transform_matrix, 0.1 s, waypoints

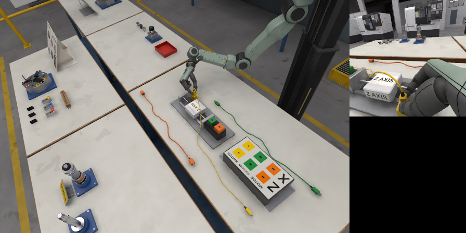R 665 162 939, -33 59 -74, 83 55 7, 4, tips 20 40 149, 22 72 151, 8 55 75, -13 51 67. Base. Camera 634 1186 1955, 12 -62 -77, -99 -1 -14
matrix: -0.449 0.831 -0.328 0.665 0.590 0.552 0.590 0.162 0.671 0.071 -0.738 0.939; gripper: 0.004; thumb: 0.020 0.040 0.149; index: 0.022 0.072 0.151; middle: 0.008 0.055 0.075; ring: -0.013 0.051 0.067
base: 0.000 0.000 0.000

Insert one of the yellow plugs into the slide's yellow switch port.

matrix: -0.455 0.832 -0.317 0.675 0.589 0.548 0.594 0.144 0.668 0.083 -0.739 0.964; gripper: 0.009; thumb: 0.020 0.036 0.149; index: 0.022 0.077 0.151
base: 0.000 0.000 -0.001
